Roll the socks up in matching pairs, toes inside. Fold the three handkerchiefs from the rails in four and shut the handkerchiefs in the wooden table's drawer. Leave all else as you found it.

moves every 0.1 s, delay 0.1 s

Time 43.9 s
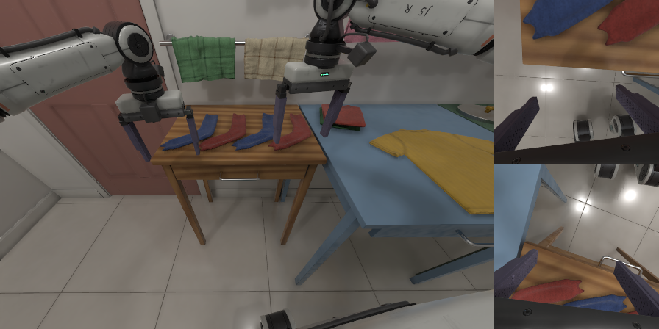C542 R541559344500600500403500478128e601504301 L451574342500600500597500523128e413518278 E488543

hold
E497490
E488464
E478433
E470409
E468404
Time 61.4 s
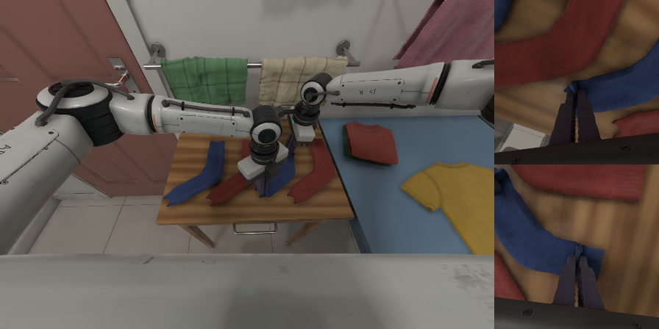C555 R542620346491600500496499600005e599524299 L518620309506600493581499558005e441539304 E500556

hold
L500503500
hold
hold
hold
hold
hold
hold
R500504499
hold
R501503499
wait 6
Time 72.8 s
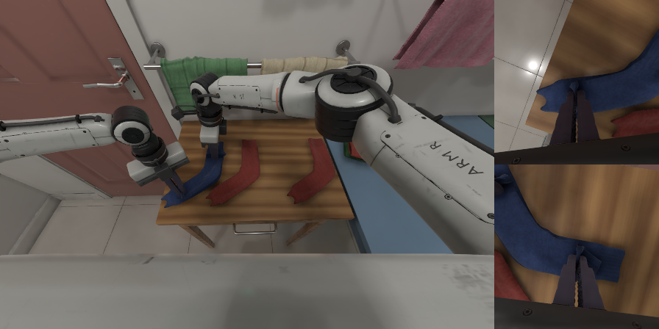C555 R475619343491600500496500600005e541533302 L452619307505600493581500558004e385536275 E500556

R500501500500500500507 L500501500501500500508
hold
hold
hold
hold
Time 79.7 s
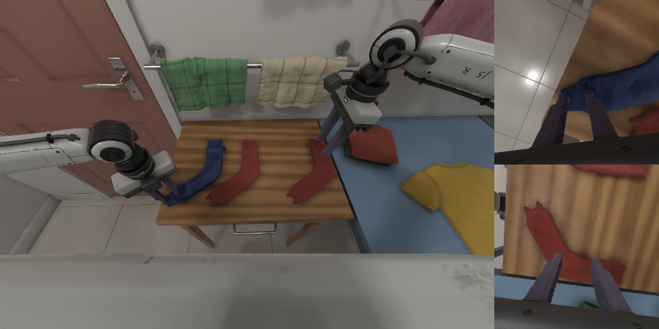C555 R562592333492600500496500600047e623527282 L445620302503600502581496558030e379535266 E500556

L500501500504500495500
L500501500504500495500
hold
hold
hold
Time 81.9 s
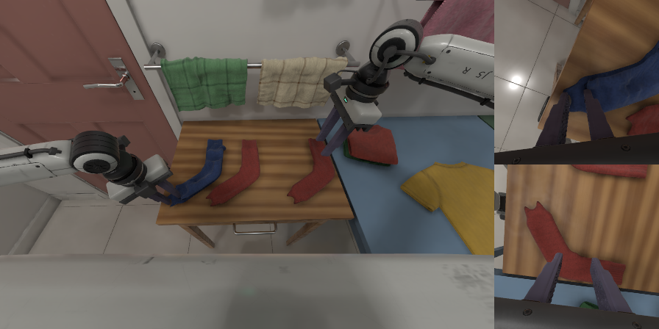C555 R562592333492600500496500600047e623527282 L446621302512599509580485558021e375536259 E500556

L502502501500500499494
L503502502
L503502502500500500497
hold
L501502501500500500505
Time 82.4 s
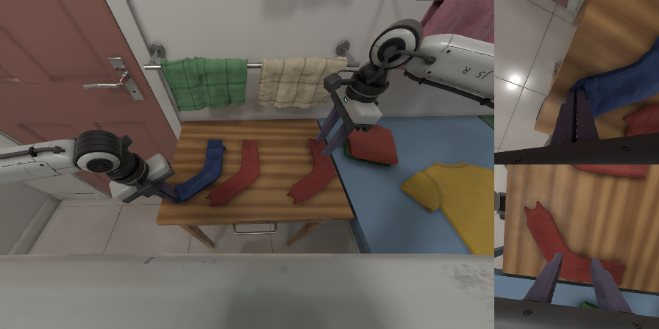C555 R562592333492600500496500600047e623527282 L447621303513599509580485558003e376536260 E500556

hold
L501502501500500500495
hold
L500503500
hold
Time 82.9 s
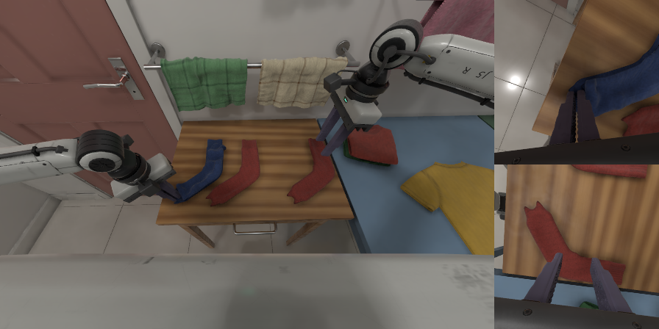C555 R562592333492600500496500600047e623527282 L448621303512599509580485558000e376536261 E500556

hold
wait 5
L499500500499500501500
L499499499498500502510
L498497499498501503506
L498494499497501503508
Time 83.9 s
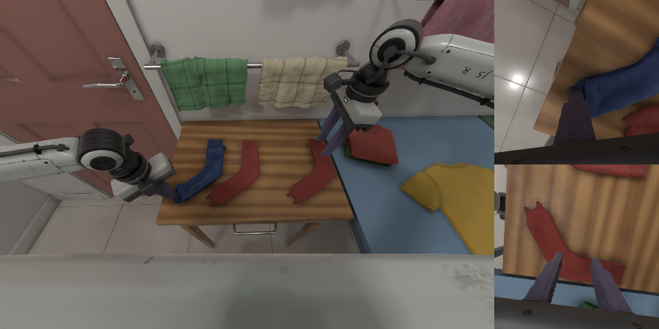C555 R562592333492600500496500600047e623527282 L447620303511599508581487558000e376536262 E500556

L498492499497500503500
L499491499497500503512
L500490500
L501489501500500501508
L501489501
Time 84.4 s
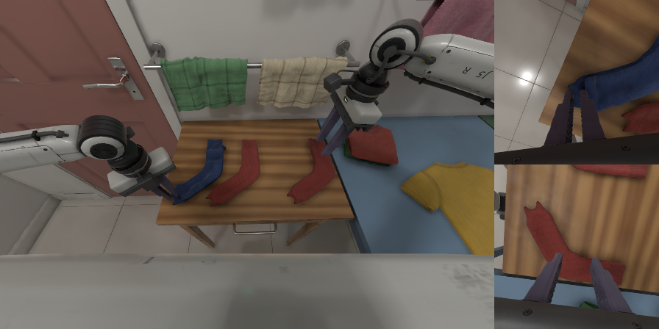C555 R562592333492600500496500600047e623527282 L447616303506600503581493558020e378535265 E500556

L502491501500500500512
L502495501
L502497502500500500512
L503498502
L503499502500500500512
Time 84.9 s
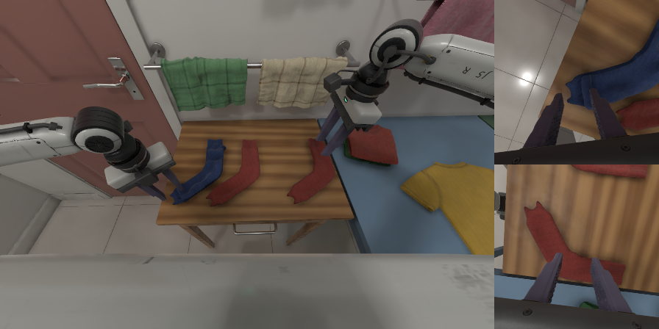C555 R562592333492600500496500600047e623527282 L448612304506600504581493558044e378534266 E500556

L503499502
L504499503500500500506
hold
L502500501
L501500501
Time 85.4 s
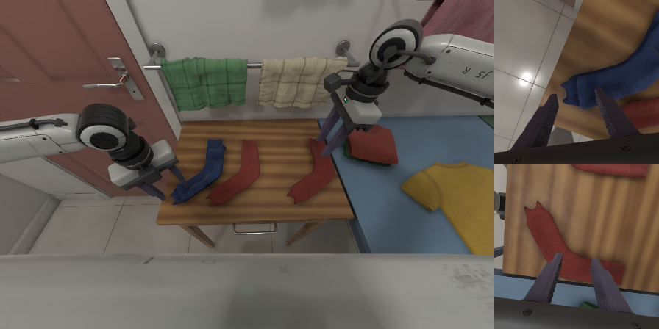C555 R562592333492600500496500600047e623527282 L450612305506600504581493558062e380534268 E500556

hold
hold
hold
L502501501500500500497
L504502502500500500491
L505502503
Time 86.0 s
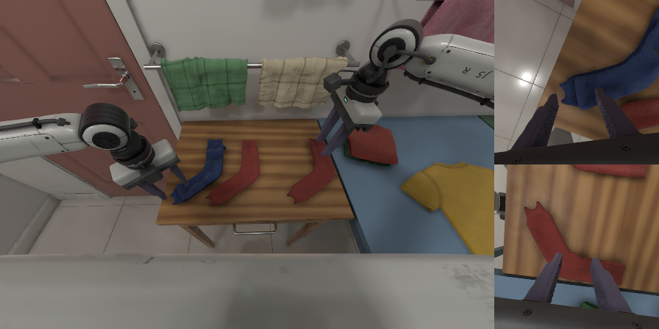C555 R562592333492600500496500600047e623527282 L450612305506600504581493558062e380534268 E500556

L505503503500500501485
L504504503
L503505502
L502505501
L501505501
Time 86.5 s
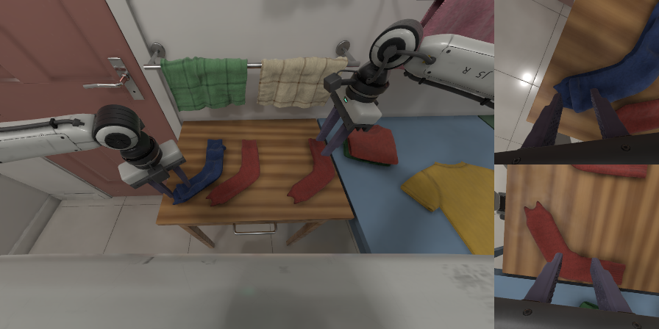C555 R562592333492600500496500600047e623527282 L453614307505600504581494558047e382535272 E500556

L500505500
L500506500
L500507500
L500508500
L500507500
